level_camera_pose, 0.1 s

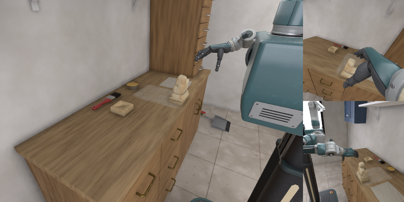R 294 243 848, -46 85 -24, -82 -31 47, 96, tips 15 -13 123, 21 106 124, 4 106 125, -13 106 122, -27 101 104. Camera 491, 1 49 87, 100 -2 0
R574561462454585476418469547096t500500500i500500500m500500500r500500500l500500500

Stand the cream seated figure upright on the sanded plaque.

done
